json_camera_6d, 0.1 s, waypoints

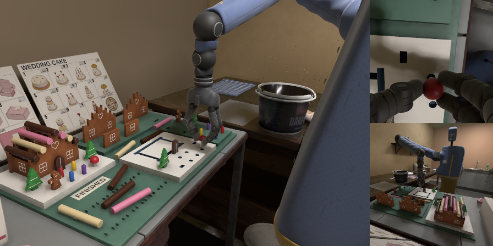R 59 46 1077, 0 94 33, 88 16 -45, 16, tips 0 -21 176, 15 18 178, -15 18 178. Camera 503, 4 -93 -36
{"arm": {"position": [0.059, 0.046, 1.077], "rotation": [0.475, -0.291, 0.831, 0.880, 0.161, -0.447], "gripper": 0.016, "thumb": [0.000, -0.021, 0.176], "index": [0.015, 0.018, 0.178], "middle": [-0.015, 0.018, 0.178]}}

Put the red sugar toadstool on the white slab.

{"arm": {"position": [0.059, 0.045, 1.077], "rotation": [0.473, -0.291, 0.831, 0.881, 0.162, -0.445], "gripper": 0.002, "thumb": [0.000, -0.014, 0.174], "index": [0.015, 0.011, 0.176], "middle": [-0.015, 0.013, 0.176]}}
